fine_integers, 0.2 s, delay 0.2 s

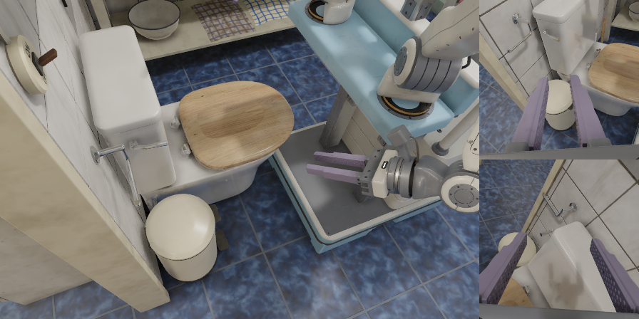R 616 -170 1062, 71 50 -50, 70 -59 39, 80. L 579 284 947, 55 -70 -47, -81 -59 -6, 26. Camera 858 543 1479, -22 -50 -84, -93 36 3
61591,-17024,106198,-22691,-13805,-15331,8000,57913,28440,94677,21028,-11160,13125,2599

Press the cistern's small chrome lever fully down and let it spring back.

61590,-17032,106214,-22682,-13800,-15331,8000,66275,21988,89012,23834,-10534,9895,0
